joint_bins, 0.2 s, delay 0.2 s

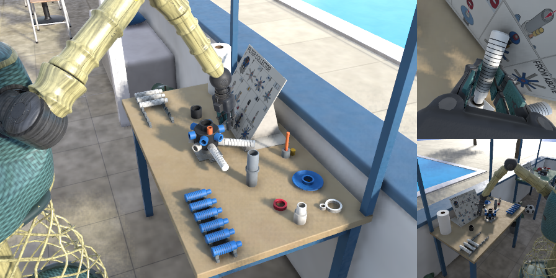R joints 126 4 -15 98 33 -20 145, 797 -401 877, 20 -2 -98, -12 -99 0, 27. Torso joints 674. Base. Camera -445 -1096 1775, 69 44 -57, 53 -85 -2

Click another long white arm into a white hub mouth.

124 124 123 123 125 112 133 3 128 128 128 128
